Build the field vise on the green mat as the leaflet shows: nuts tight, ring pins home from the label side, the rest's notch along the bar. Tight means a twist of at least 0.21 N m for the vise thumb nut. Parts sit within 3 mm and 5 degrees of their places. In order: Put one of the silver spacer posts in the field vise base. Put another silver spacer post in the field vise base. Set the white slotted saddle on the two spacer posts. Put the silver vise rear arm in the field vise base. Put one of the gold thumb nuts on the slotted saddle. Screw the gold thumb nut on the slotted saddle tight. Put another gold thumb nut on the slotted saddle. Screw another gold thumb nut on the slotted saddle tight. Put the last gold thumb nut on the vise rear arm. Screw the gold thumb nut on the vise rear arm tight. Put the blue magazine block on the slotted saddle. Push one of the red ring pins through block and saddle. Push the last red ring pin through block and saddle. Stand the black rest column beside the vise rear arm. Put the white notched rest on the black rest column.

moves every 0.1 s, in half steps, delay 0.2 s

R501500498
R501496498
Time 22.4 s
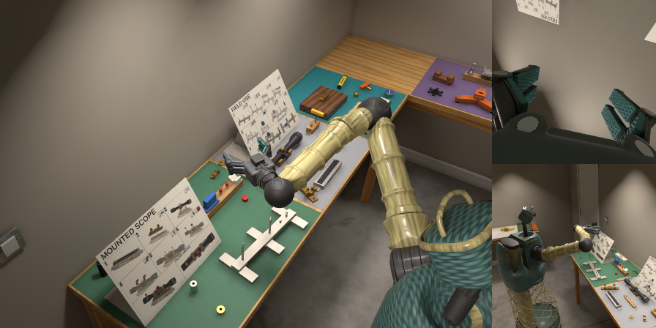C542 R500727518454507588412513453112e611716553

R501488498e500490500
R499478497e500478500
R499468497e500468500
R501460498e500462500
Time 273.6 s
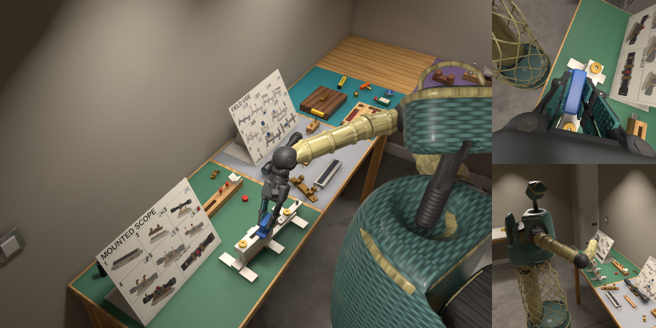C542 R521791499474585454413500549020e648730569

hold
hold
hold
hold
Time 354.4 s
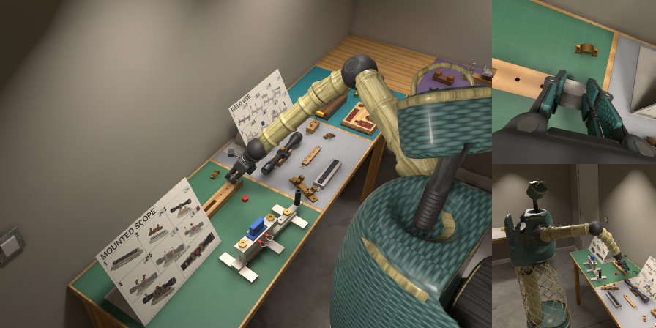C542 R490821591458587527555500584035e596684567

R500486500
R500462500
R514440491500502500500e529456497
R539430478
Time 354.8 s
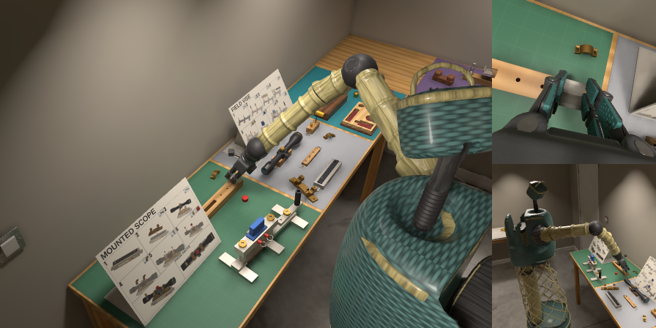C542 R490819591458587527555501584035e596683567

R568436462500504500500
R580440452500504500500e595458505
R585450448498504499500e596468504
R586454446498504499500e598470500
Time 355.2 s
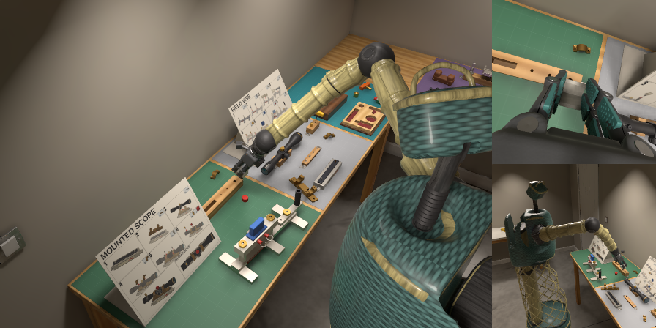C542 R500806585458586529557500582035e608673567

R587454447498504499500e598472496
R590454446500504500500e600476492
R590456446500506500500e601480490
R588456445499506497500e602484487
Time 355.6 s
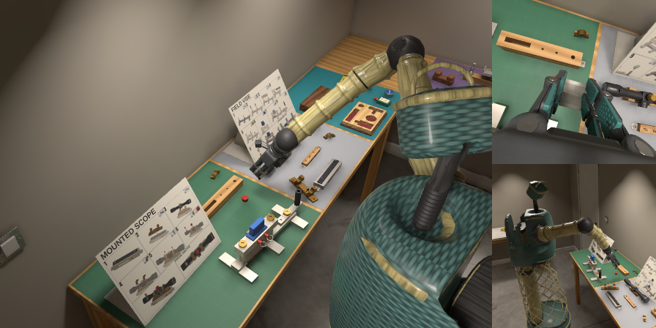C542 R519796575459586529559501580035e630667567

R590458446499504497500
R590458446498504499500
R587460447498506499500e606498475
R584466450
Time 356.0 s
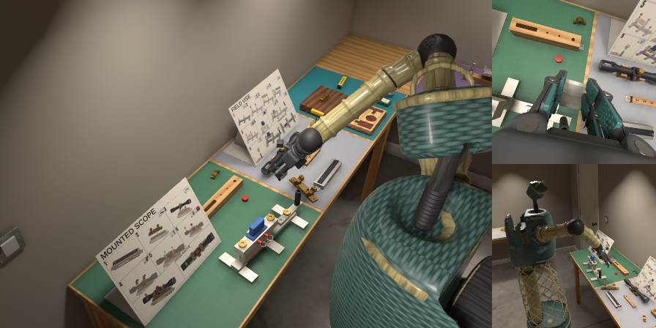C542 R539787563460586531562501578035e653665564

R562486461501504498500
R529512479
R506528494
R498530499
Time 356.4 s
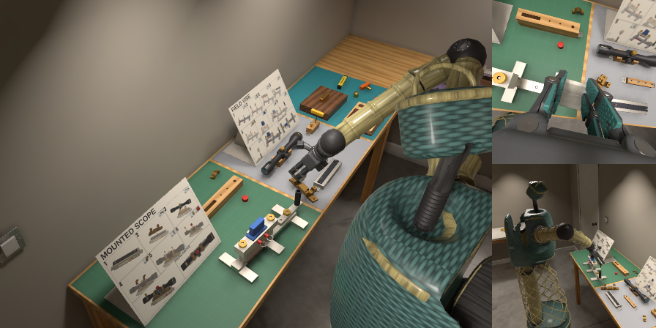C542 R554783554461586532565501576035e674667560

R501522498
R502512496e502516505
R501506498e503512504
hold
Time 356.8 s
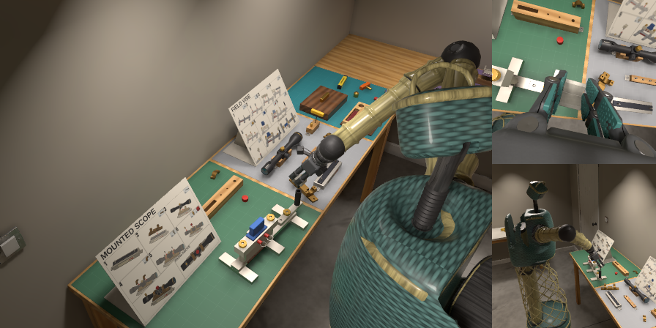C542 R554788554462587532565500576035e672669561

R498502499
hold
hold
hold
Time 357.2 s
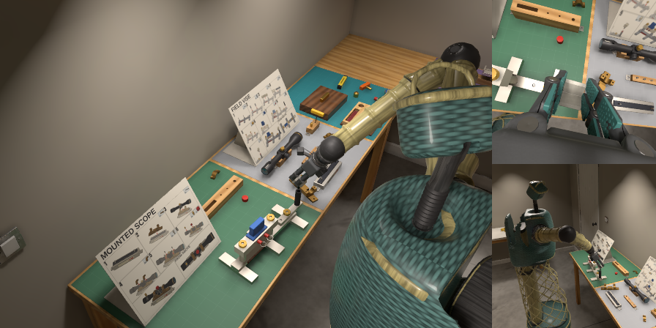C542 R554789554462587532565500576035e672670562

hold
hold
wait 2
R498502499
R498506499
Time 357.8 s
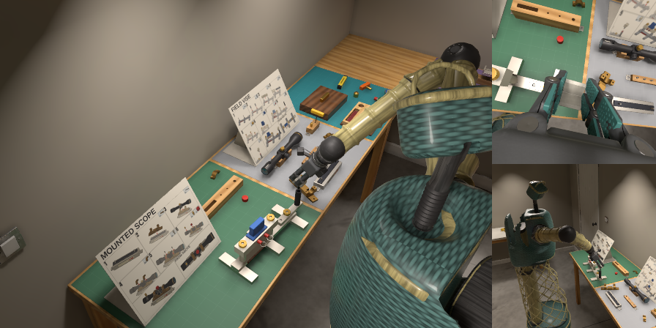C542 R554789554462587532565500576035e672670562

R499508497499498497500
R501510498
R501510498501500498500
R499508497
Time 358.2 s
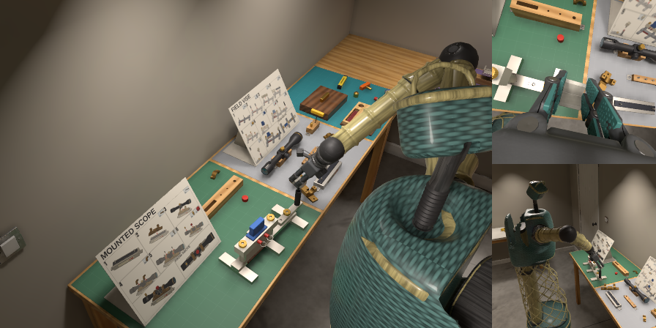C542 R554790554462587532564500577035e671670562

R499508497
R500510500
R500510500
R500510500
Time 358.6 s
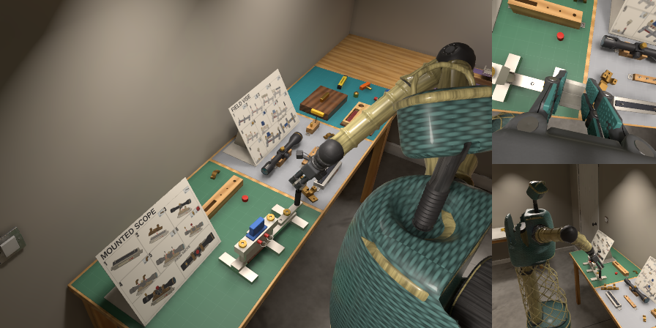C542 R554792554463587532564499577035e669671563

R499510497
R499510497
R499510497
R498508499
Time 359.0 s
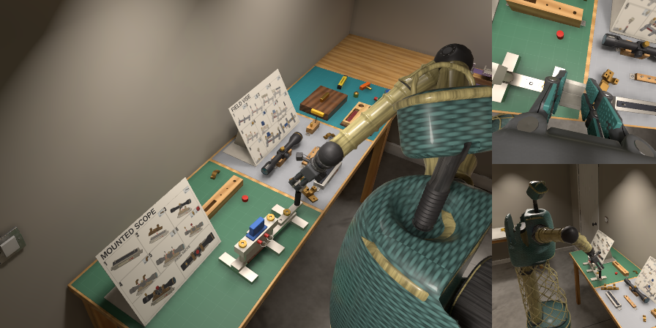C542 R554795554463587532564499577035e668672564

R500508500
R500510500e496510503
R499510497e498512504
R499510497e498510504
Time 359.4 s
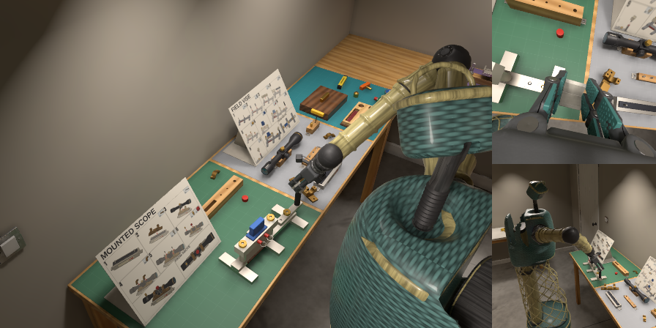C542 R554797554463587532564499577035e667674564

R498508499e496508503
R498510499e494506503
R501508498e495506502
R498498499
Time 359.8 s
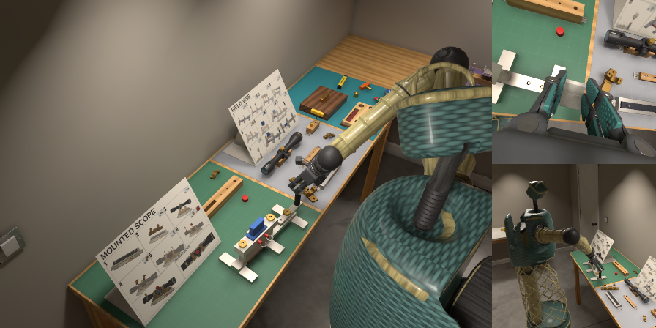C542 R554800554463587532564499577035e666676565

R498498499
R500500500
hold
hold
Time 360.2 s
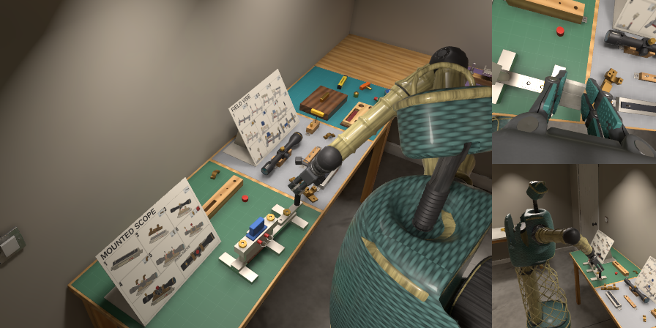C542 R554800554463587532564499577035e666676565

hold
hold
R498500499500500500519
R501498498
hold
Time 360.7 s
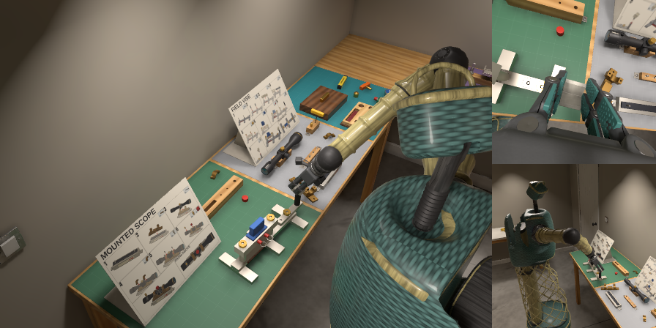C542 R554800554463587532564499577035e666676565

hold
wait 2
R498498499
R502482496
R506460492500500500536
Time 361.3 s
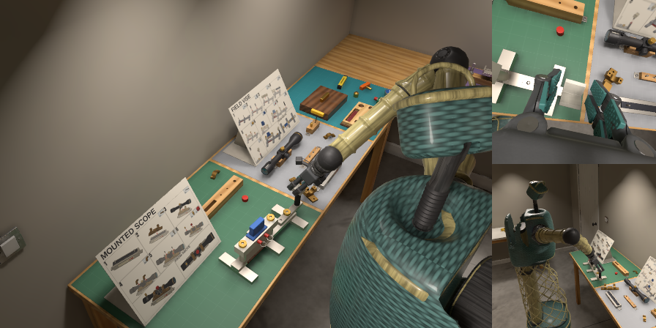C542 R554800554463587532564499577054e666676565

R510436481497492494500e539472478
R514418466490482485500e560480473
R513420459488476480500e545472474
R509434462486474479500e514452478
